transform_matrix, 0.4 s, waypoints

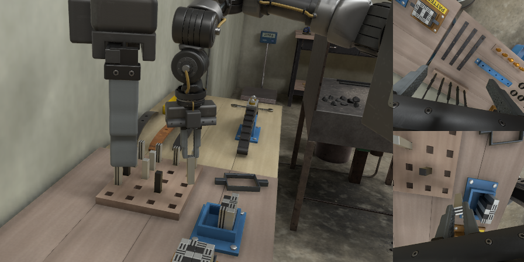R 468 -294 169, -7 1 -100, -100 -2 7, 16. L 613 155 407, 0 0 -100, 0 100 0, 110. Base. Camera 608 494 537, -17 -91 -36, -98 16 8
right matrix: 0.015 -0.998 -0.068 0.468 -1.000 -0.016 0.011 -0.294 -0.012 0.068 -0.998 0.169; gripper: 0.016
left matrix: -1.000 0.000 -0.002 0.613 0.000 1.000 0.001 0.155 0.002 0.001 -1.000 0.407; gripper: 0.110
base: 0.000 0.000 0.000

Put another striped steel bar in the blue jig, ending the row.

right matrix: -0.382 -0.919 -0.093 0.402 -0.924 0.380 0.042 -0.272 -0.003 0.102 -0.995 0.169; gripper: 0.012
left matrix: -1.000 0.000 -0.001 0.613 0.000 1.000 0.000 0.156 0.001 0.000 -1.000 0.406
